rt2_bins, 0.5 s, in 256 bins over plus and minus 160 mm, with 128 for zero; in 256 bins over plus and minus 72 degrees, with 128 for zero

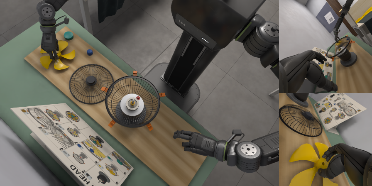R 505 -460 39, 0 0 -100, 75 66 0, 29, tips 13 18 104, 20 60 105, 5 59 105, -8 35 48, -18 34 43. L 468 235 212, 14 -36 -92, -32 86 -39, 70, tips 13 2 105, 20 -80 105, 5 -80 106, -8 -34 55, -18 -33 50. Base. Camera 721 147 947, -34 -18 -92, -66 74 10

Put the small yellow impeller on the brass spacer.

0 127 140 165 128 128 128 211 128 128 128 128 128 128 128 128 128 128 128 128 128 128 128 128 128 128 128 128 128 35 128 128 128 128 128 128 128 128 128 128 128 128 128 128 128 128 128 128
